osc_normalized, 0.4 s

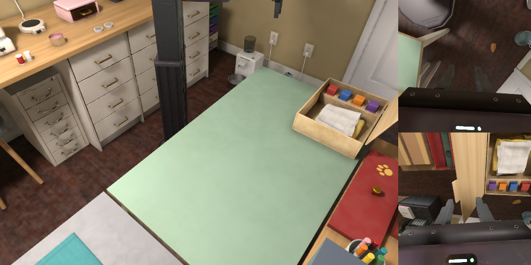R 682 -345 374, 29 -4 -96, -79 56 -26, 45. L 361 280 187, 6 -2 -100, 33 95 0, 41. Base. Camera 112 -1084 759, -7 69 -72, 100 9 -1

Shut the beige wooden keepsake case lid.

[0.092, -0.043, -0.066, 0.000, 0.000, 0.000, 0.24, 0.000, 0.000, 0.000, 0.000, 0.000, 0.000, 0.25, 0.000, 0.000, 0.000]
